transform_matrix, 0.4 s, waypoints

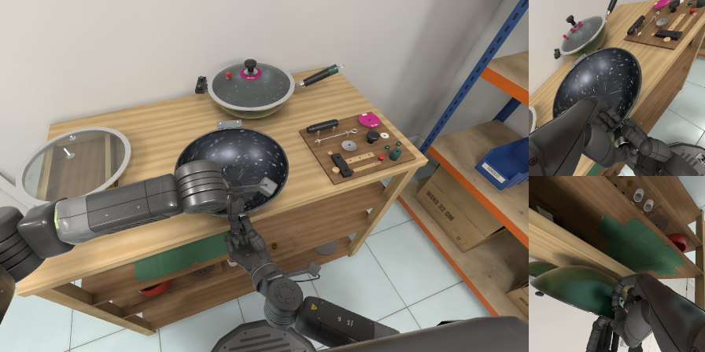R 384 -13 72, 89 20 41, 35 29 -89, 0, tips 12 38 106, 24 52 107, 6 44 76, -10 41 68, -21 40 61. L 367 -3 90, -23 -6 -97, -96 17 21, 42, tips 15 -17 124, 21 -76 125, 4 -72 125, -12 -71 122, -27 -71 109. Base. Head -10 52. Camera 64 -13 632, 61 -11 -79, -17 -98 0
right matrix: 0.296 0.349 0.889 0.384 -0.937 0.287 0.199 -0.013 -0.186 -0.892 0.412 0.072; gripper: 0.000; thumb: 0.012 0.038 0.106; index: 0.024 0.052 0.107; middle: 0.006 0.044 0.076; ring: -0.010 0.041 0.068; little: -0.021 0.040 0.061
left matrix: -0.152 -0.962 -0.226 0.367 -0.983 0.170 -0.064 -0.003 0.100 0.213 -0.972 0.090; gripper: 0.042; thumb: 0.015 -0.017 0.124; index: 0.021 -0.076 0.125; middle: 0.004 -0.072 0.125; ring: -0.012 -0.071 0.122; little: -0.027 -0.071 0.109
base: 0.000 0.000 0.000
head: -0.174 0.909

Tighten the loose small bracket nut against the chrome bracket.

right matrix: 0.295 0.348 0.890 0.384 -0.937 0.287 0.199 -0.012 -0.186 -0.892 0.411 0.072; thumb: 0.016 0.040 0.105; index: 0.022 0.051 0.106; ring: -0.010 0.041 0.067
left matrix: -0.152 -0.961 -0.232 0.366 -0.983 0.171 -0.066 -0.003 0.103 0.218 -0.970 0.088; gripper: 0.028; thumb: 0.015 -0.029 0.123; index: 0.021 -0.072 0.125; middle: 0.004 -0.068 0.125; ring: -0.012 -0.070 0.122
